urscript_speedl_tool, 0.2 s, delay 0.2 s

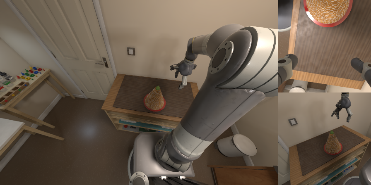R 304 516 508, 0 100 4, -1 -4 100, 96, tips 0 -60 176, 30 124 157, 0 59 178, -30 125 157. Base. Camera 872, 0 79 61, 100 0 0

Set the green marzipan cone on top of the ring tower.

halt
